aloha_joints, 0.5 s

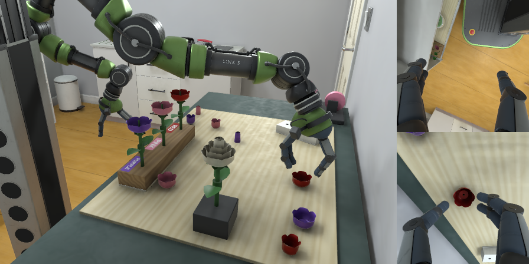R joints 1 38 46 -29 -55 -131, 735 -273 907, 0 0 -100, -77 64 0, 51, tips 0 -35 145, 12 34 147, -12 34 147. L joints -1 -39 108 0 -100 1, 141 220 768, 15 0 -99, -99 0 -15, 126, tips 0 75 145, 12 -74 147, -12 -74 147. Torso joints 730. Base. Camera 481 -948 1308, -1 91 -42, 100 1 0
[-0.013, -0.689, 1.889, 0.004, -1.744, 0.014, 1.00, 0.000, 0.075, 0.145, 0.012, -0.074, 0.147, -0.012, -0.074, 0.147, 0.013, 0.667, 0.809, -0.508, -0.960, -2.280, 0.41, 0.000, -0.035, 0.145, 0.012, 0.034, 0.147, -0.012, 0.034, 0.147, 0.730, 0.000, 0.000, 0.000]

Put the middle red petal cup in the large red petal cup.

[-0.013, -0.689, 1.889, 0.004, -1.744, 0.014, 1.00, 0.000, 0.075, 0.145, 0.012, -0.074, 0.147, -0.012, -0.074, 0.147, 0.011, 0.674, 0.769, -0.520, -0.932, -2.258, 0.41, 0.000, -0.035, 0.145, 0.012, 0.034, 0.147, -0.012, 0.034, 0.147, 0.730, 0.000, 0.000, 0.000]
